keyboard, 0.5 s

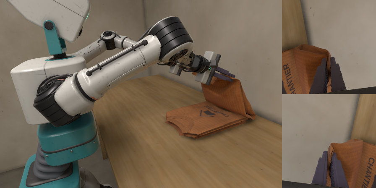R 372 243 814, 83 46 33, -42 89 -17, 8. L 291 243 1015, 83 45 32, 42 -89 17, 8. Base. Camera 1284, -3 32 95, 99 10 0

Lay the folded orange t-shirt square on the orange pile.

R> a30 f17 s12 j1 x3 L> a31 f17 s11 j1 x3
